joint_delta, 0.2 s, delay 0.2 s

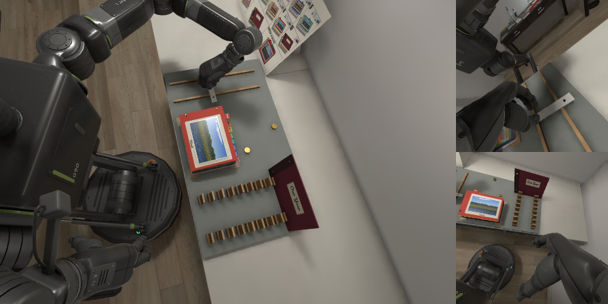R joints 131 64 -72 130 127 -102 84, 251 -189 1104, -43 22 -88, 90 -1 -44, 96, tips 15 -12 123, 23 106 124, 6 106 125, -10 40 66, -22 39 60. L joints 91 62 -87 90 116 -112 -127, 388 355 865, 0 0 -100, 94 33 0, 13, tips 15 -33 124, 24 -61 125, 6 -61 125, -10 -41 66, -21 -39 60. Torso joints 215. Base. Camera 426 -155 1592, 6 33 -94, 99 8 9

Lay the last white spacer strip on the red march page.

Rt500500500m500500500r500500501l501500500 L494501500500496505498512t500507500i500494500m500494500r500500500l500500499 B500500500
